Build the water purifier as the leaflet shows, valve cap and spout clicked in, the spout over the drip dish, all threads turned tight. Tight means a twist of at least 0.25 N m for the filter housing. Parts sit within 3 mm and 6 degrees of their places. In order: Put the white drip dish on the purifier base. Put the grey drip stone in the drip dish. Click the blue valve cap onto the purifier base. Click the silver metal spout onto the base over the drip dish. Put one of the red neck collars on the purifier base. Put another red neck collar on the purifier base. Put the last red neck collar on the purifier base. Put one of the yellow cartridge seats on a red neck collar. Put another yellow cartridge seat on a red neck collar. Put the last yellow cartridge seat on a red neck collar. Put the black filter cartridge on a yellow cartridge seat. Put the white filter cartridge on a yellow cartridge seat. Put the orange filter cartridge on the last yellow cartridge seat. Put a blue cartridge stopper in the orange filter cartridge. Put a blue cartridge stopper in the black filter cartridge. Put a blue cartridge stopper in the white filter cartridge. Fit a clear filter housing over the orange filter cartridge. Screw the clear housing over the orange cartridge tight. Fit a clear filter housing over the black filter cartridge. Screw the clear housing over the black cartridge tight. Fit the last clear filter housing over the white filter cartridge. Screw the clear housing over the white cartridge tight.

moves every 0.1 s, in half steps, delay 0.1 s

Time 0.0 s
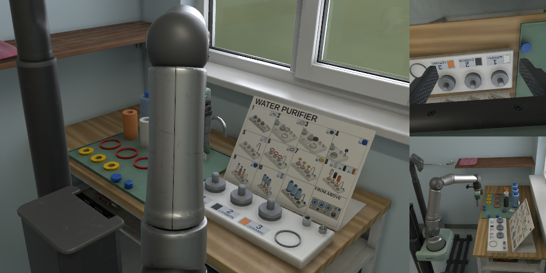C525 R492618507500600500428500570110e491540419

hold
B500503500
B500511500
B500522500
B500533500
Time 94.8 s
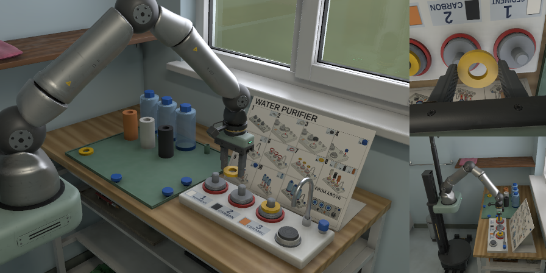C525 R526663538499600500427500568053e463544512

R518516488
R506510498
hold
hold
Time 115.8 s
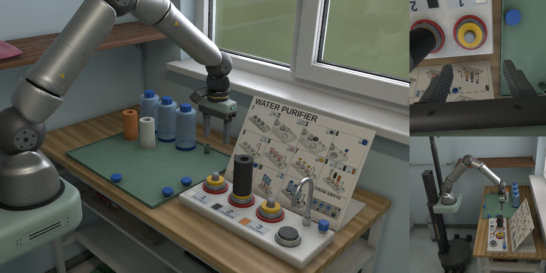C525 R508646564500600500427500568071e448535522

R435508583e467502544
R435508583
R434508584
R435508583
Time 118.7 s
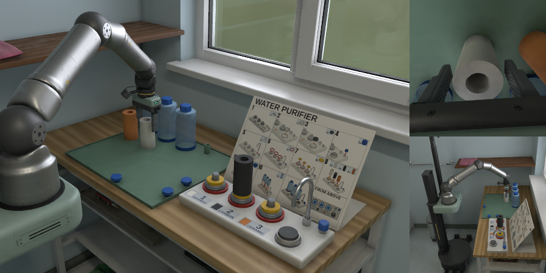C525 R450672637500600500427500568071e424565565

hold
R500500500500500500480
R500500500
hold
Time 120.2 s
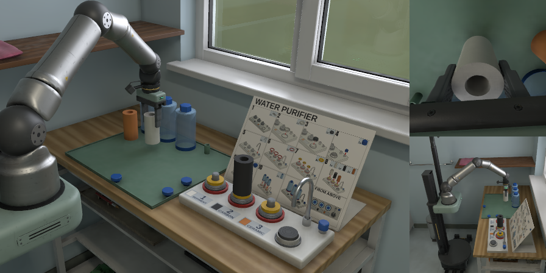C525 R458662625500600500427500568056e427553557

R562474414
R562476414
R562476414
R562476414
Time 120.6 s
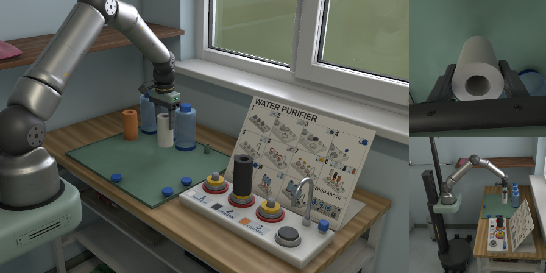C525 R473657606500600500427500568056e433544545

R562478414
R562478414
R562478414
R561478412
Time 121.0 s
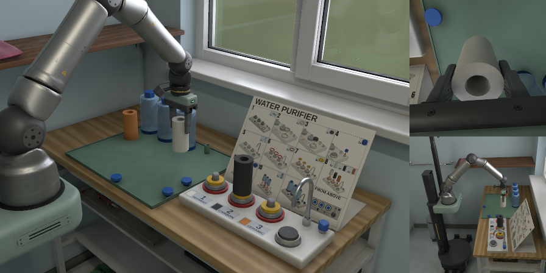C525 R485652590500600500427500568056e438539537

R562478414
R562478414
R563480411
R562484414
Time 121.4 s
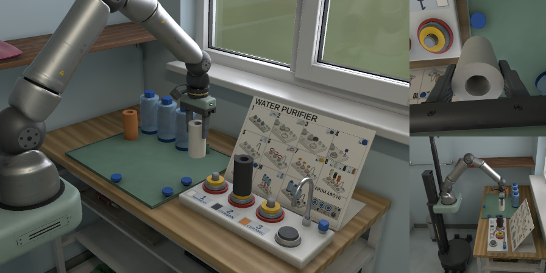C525 R501647568500600500427500568056e444534524

R556496423
R548504436
R530512458
R514516478
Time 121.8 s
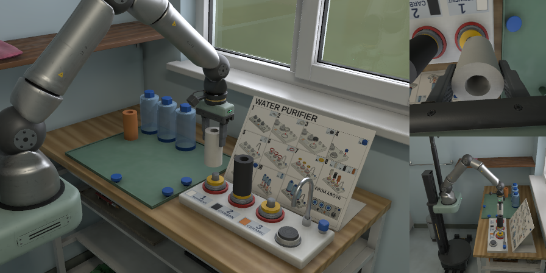C525 R511647554500600500427500568056e449534518

R505512494
R502504499
hold
hold
hold
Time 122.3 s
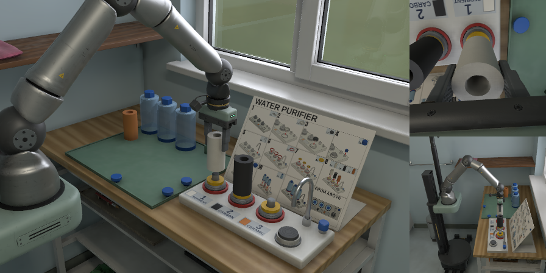C525 R512649553500600500427500568056e450535518

R500512500
R500526500
R500536500
R500536500
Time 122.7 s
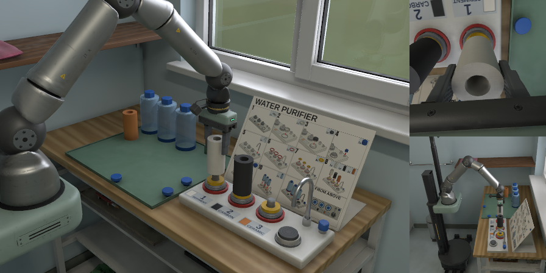C525 R512654553500600500427500568056e452537519

R500530500
R500524500
R500512500
hold
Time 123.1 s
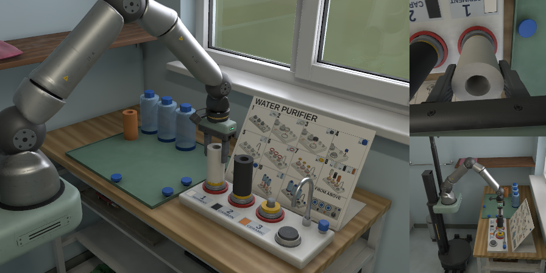C525 R512659553500600500427500568056e454539520

R500500500
hold
R500500500500500500513
hold
hold
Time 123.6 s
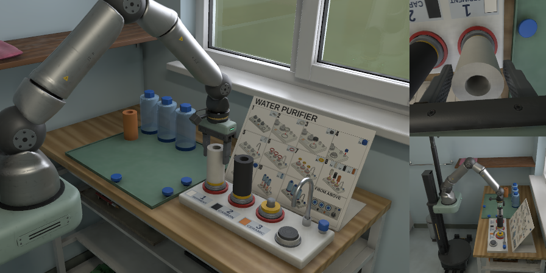C525 R512659553500600500427500568069e454539520

hold
R500496500
R500486500
R499470503
R496444508
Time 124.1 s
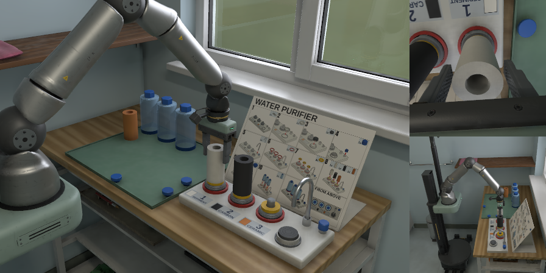C525 R512657553500600500427500568069e453538519

R485430517500498500500
R464448544502494499500
R445476572503490498500
R435494583502486496500
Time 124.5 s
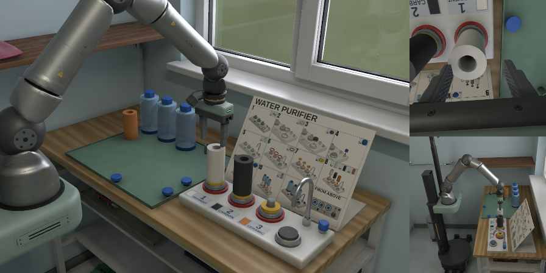C525 R506645560501600501425500566069e445532520

R435500583502484496500
R435506583503484498500
R435508583506484498500
R435508583506484498500
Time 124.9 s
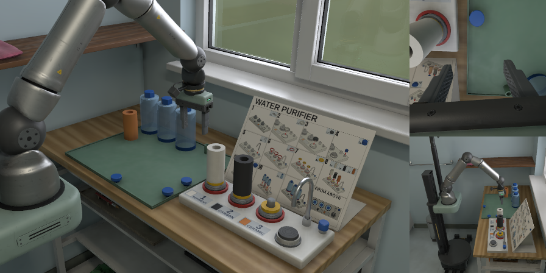C525 R494645576503600503418501558069e440532525

R435506583505484497500
R435508583505484497500
R435508583505482497500
R434508584504482499500
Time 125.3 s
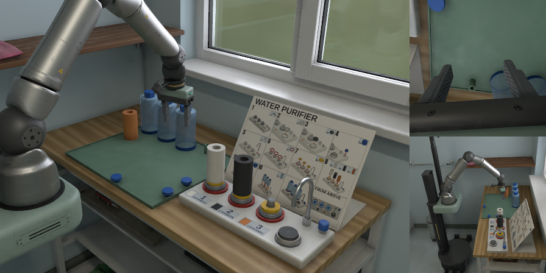C525 R477647597505600508411500546069e433534534

R434506584504484499500
R435506583506484498500
R434508581506484498500
R435508583506484498500
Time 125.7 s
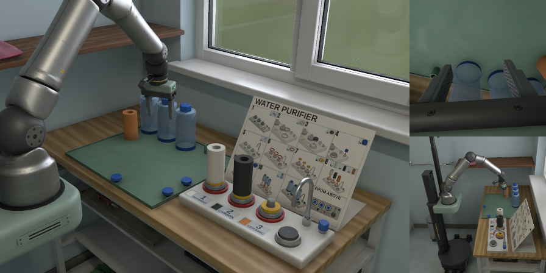C525 R464649613504599511406500535069e430537540

R435508583506484498500
R434508584506482498500
R434508584506482498500
R434512581506484498500
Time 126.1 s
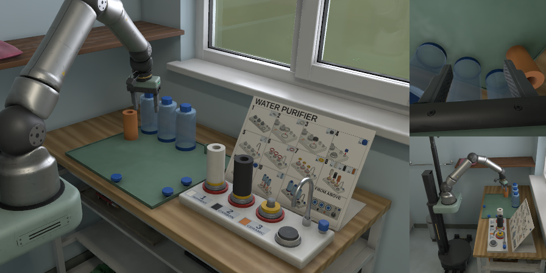C525 R447651634504599517402500521069e424545552

R437516579506486498500
R445522569504488499500
R456526556503492501500
R473526535
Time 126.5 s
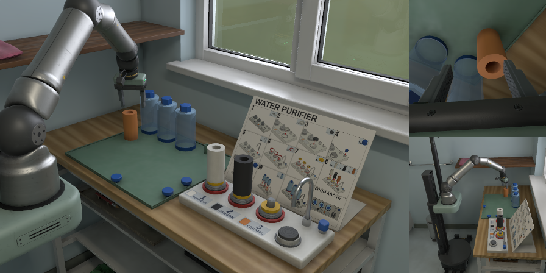C525 R435654648503598520401500512069e420553559

R487522516
R496512505
hold
hold
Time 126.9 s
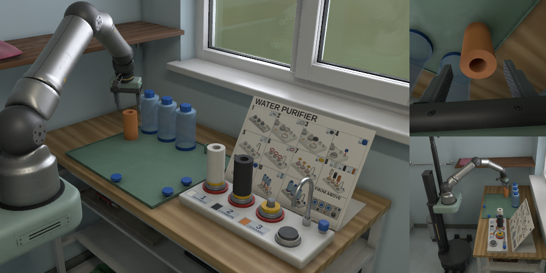C525 R431659653502598520401500510069e418558563

hold
R501514502
R502530506
R502548511
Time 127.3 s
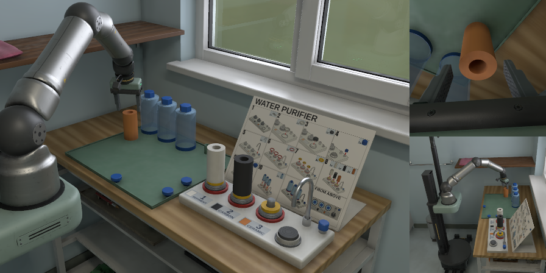C525 R431661654502598521401500510069e418559563

R501556512
R500546510
R500530507
hold
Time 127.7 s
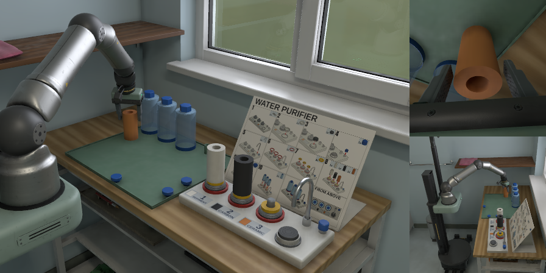C525 R431671656502598520401500510069e419566567

R500504500
hold
R500500500500498500483
hold
hold
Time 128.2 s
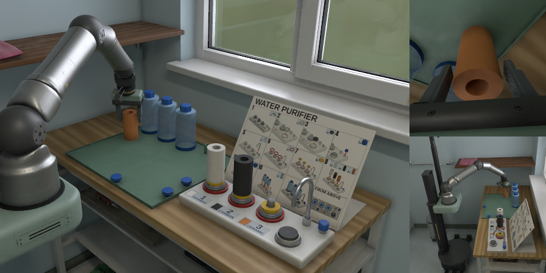C525 R431672656502598521400500510067e419568568

hold
hold
R500500500500502500495
hold
hold
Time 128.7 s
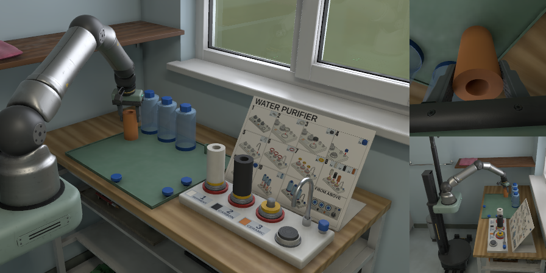C525 R431672656502598521401500510055e419568568

R502486499
R504470492
R516454467
R531446438500502500500
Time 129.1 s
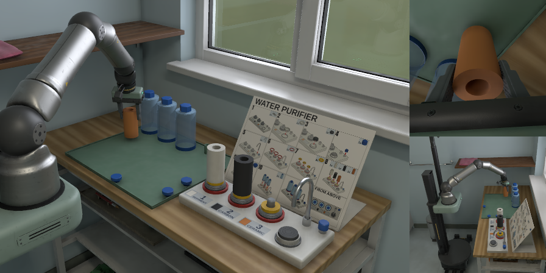C525 R432668655502598520401500510055e419565566

R540448420500506500500
R544458412500508500500
R547464410500510500500
R546466408500510500500
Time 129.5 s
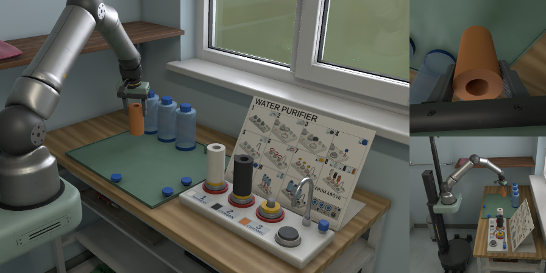C525 R441658637503598521401500515055e423549555

R546466408498510501500
R546466408497510499500
R546468408499510498500
R546468408500510500500
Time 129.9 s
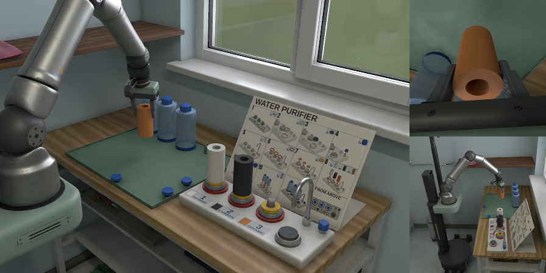C525 R453649614505598520403500524055e426533537

R551468407498510501500
R552468409498512501500
R552466414500512500500
R555466414500510500500
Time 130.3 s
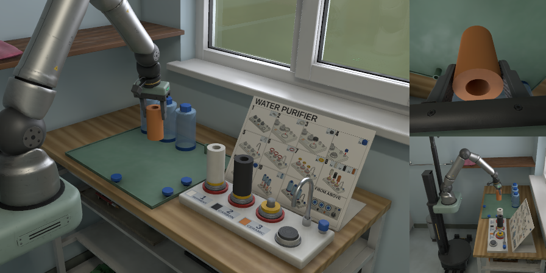C525 R465642594507598520405500532055e428525523

R559466416500510500500
R562466417500510500500
R564466420500510500500
R567466421499510498500
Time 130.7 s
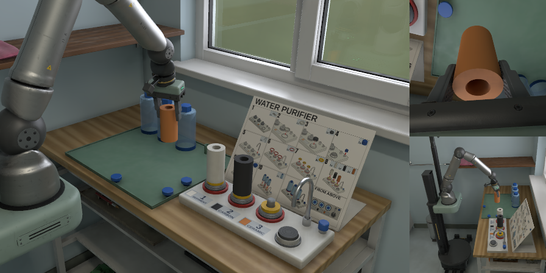C525 R477636578508598520408500538055e428521513

R569468424497510499500
R570466426498510501500
R575466429500512500500
R578466430500512500500
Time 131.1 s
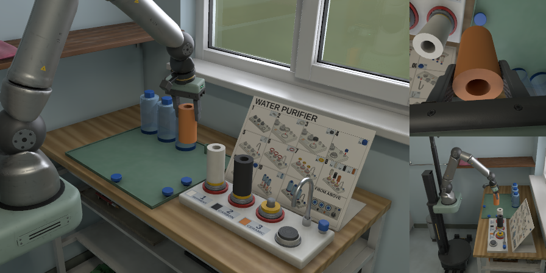C525 R493628561509598518411500545055e429519505

R580466433500510500500
R580468436500510500500
R581468438501510497500
R584468438501510497500
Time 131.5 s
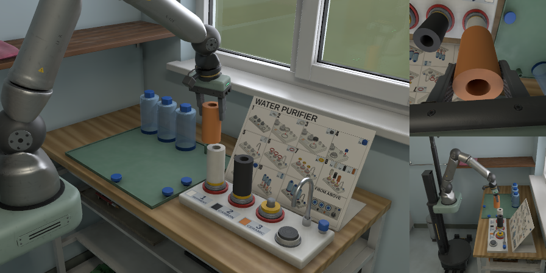C525 R511621546511598518415500553055e434519500

R587474439500510500500
R587484439500510500500
R587498439500512500500
R584512438499512498500
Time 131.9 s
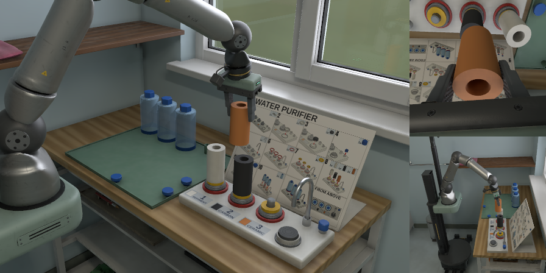C525 R530617533512598517419500559055e442523497

R579536442499510498500
R568558451500510500500
R553578464502510499500
R536590475501508497500
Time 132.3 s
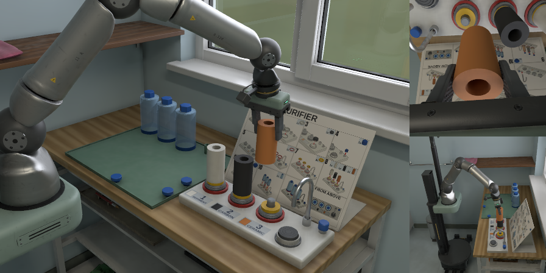C525 R548629520513598516425500566055e459534495

R520588484499506498500
R509578492
R502556496
R500532500
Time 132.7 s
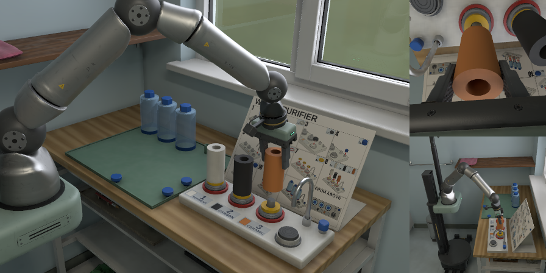C525 R551645518514598515427500568055e465541495

R500514500
hold
hold
hold
hold
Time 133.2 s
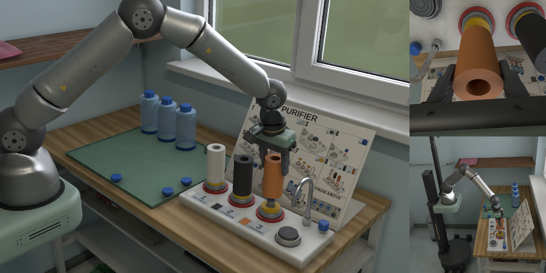C525 R551648518515598515427500568055e467543495

R498512501
R498526501
R500534500
R500534500
